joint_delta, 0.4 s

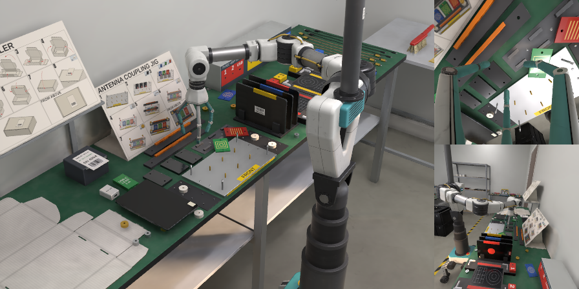R joints 85 31 -85 77 -96 87 33, 609 -88 71, 1 4 -100, -97 -22 -2, 89, tips 0 -51 199, 44 26 199, -44 26 199. Torso joints 338. Base. Camera -591 1569 1368, 46 -70 -55, -83 -55 0

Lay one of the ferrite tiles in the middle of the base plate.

R511399483431500506090501t500500500i500500500m500500500
